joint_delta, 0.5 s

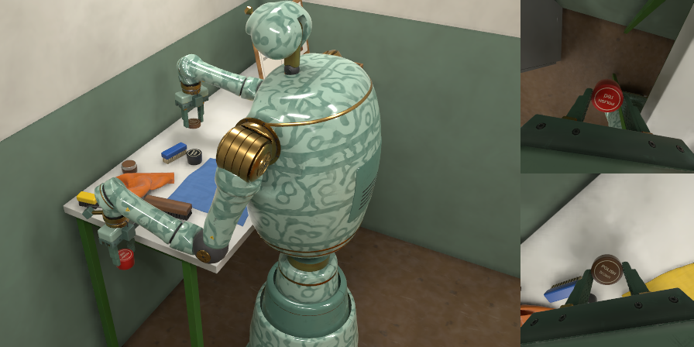R joints 58 22 -28 65 85 -132 83, 593 -294 77, 1 1 -100, -35 -94 -1, 53. L joints 20 2 8 101 63 -152 55, 436 296 -15, -1 0 -100, 0 -100 0, 53. Torso joints 321. Base. Camera -463 1141 1075, 39 -72 -57, -88 -48 0

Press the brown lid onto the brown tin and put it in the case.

R481518494584589415623490 L500500500500500500500490 B500500500
